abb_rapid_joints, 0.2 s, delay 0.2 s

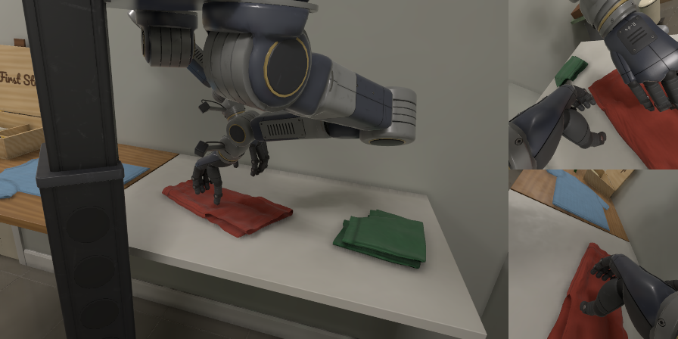R joints -11 71 -111 100 56 -37 17, 171 184 57, 0 1 -100, -29 96 1, 60, tips 15 9 125, 21 84 126, 4 84 125, -12 85 122, -28 87 109. L joints 83 99 -130 118 128 -27 -75, 305 240 95, 0 0 -100, -33 94 0, 60, tips 15 -10 124, 21 -84 125, 4 -85 125, -12 -85 122, -28 -87 109. Torso joints 589. Base. Camera -119 -584 462, 45 81 -37, 89 -46 7
T_ROB_R: MoveAbsJ [-11.0,71.3,-110.8,99.5,56.0,-37.3,17.0], vmax, fine, tool0;
T_ROB_R: g_MoveTo 59.8;
T_ROB_R: Set_thumb [15.1,9.5,124.9];
T_ROB_R: Set_index [21.2,84.2,125.6];
T_ROB_R: Set_middle [4.0,84.4,125.5];
T_ROB_R: Set_ring [-12.3,84.8,122.0];
T_ROB_R: Set_little [-27.9,87.2,109.0];
T_ROB_L: MoveAbsJ [82.9,99.5,-130.0,117.9,127.7,-27.1,-74.7], vmax, fine, tool0;
T_ROB_L: g_MoveTo 59.9;
T_ROB_L: Set_thumb [14.8,-9.5,124.1];
T_ROB_L: Set_index [20.9,-84.0,125.3];
T_ROB_L: Set_middle [4.1,-84.8,125.0];
T_ROB_L: Set_ring [-12.3,-85.1,121.8];
T_ROB_L: Set_little [-27.8,-87.2,109.4];
Set_torso [588.9];
Set_base [0.0,0.0,0.0];

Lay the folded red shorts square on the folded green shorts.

T_ROB_R: MoveAbsJ [-9.2,71.3,-113.1,99.1,58.1,-34.6,12.8], vmax, fine, tool0;
T_ROB_R: g_MoveTo 60.1;
T_ROB_R: Set_thumb [15.0,9.2,124.9];
T_ROB_R: Set_index [21.2,84.3,125.6];
T_ROB_R: Set_middle [3.9,84.7,125.1];
T_ROB_R: Set_ring [-12.3,85.0,122.0];
T_ROB_R: Set_little [-27.8,87.2,109.0];
T_ROB_L: MoveAbsJ [77.9,96.4,-138.2,119.1,121.7,-17.3,-70.9], vmax, fine, tool0;
T_ROB_L: Set_thumb [14.8,-9.6,124.2];
T_ROB_L: Set_index [20.9,-83.9,125.2];
T_ROB_L: Set_middle [4.0,-84.8,125.0];
T_ROB_L: Set_ring [-12.5,-84.7,121.6];
T_ROB_L: Set_little [-28.0,-86.7,109.4];
Set_base [-0.2,-0.2,0.0];
